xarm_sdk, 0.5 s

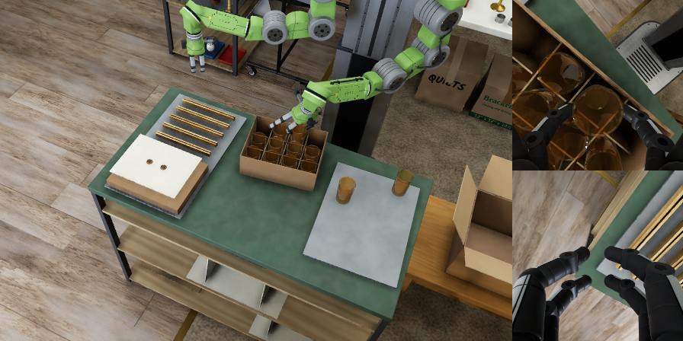R 268 -616 147, 0 0 -100, 81 59 0, 15, tips 19 -15 146, 18 15 147, -18 15 146, -18 -15 147. L 370 -135 133, -23 -26 -94, -74 68 0, 126, tips 18 98 131, 18 -104 128, -18 -33 148, -18 34 148. Base. Camera 1588 208 1482, -56 -23 -79, -42 91 3
right.set_servo_cartesian([268.1, -616.2, 147.4, 179.9, -0.1, 126.1])
right.set_gripper_position(100)
right.move_thumb(18.7, -15.4, 146.4)
right.move_index(18.4, 15.4, 146.8)
right.move_middle(-18.4, 15.2, 146.2)
right.move_ring(-18.4, -15.2, 146.7)
left.set_servo_cartesian([370.0, -134.9, 133.3, -179.9, -20.3, -132.5])
left.set_gripper_position(850)
left.move_thumb(18.4, 98.2, 130.8)
left.move_index(18.4, -103.6, 128.0)
left.move_middle(-18.4, -32.8, 148.1)
left.move_ring(-18.4, 34.3, 148.4)
base.move(0.0, 0.0, 0.0)

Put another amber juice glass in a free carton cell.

right.set_servo_cartesian([268.0, -616.2, 147.4, 179.9, -0.2, 126.1])
right.set_gripper_position(98)
right.move_thumb(18.7, -15.5, 146.4)
right.move_index(18.4, 15.8, 146.8)
right.move_middle(-18.4, 16.0, 146.2)
right.move_ring(-18.4, -15.3, 146.7)
left.set_servo_cartesian([370.1, -134.3, 105.0, -179.7, -20.2, -132.5])
left.move_thumb(18.4, 98.5, 130.4)
left.move_middle(-18.4, -16.9, 145.0)
left.move_ring(-18.4, 18.9, 145.8)
base.move(-0.1, 0.0, 0.0)
